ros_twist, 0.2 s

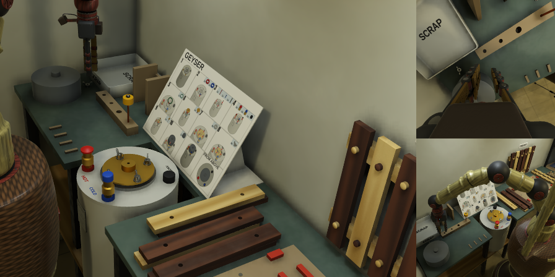R 446 546 133, 0 -2 -100, -39 -92 1, 29. Base. Camera 5 -1181 986, 40 75 -54, 90 -43 7

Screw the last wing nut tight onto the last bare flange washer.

twist: {linear: {x: 0.040, y: 0.239, z: -0.045}, angular: {x: 0.00, y: 0.00, z: 1.05}}
gripper: {position: 0.029}
cmd_vel: {linear: {x: 0.000, y: 0.000}, angular: {z: 0.00}}
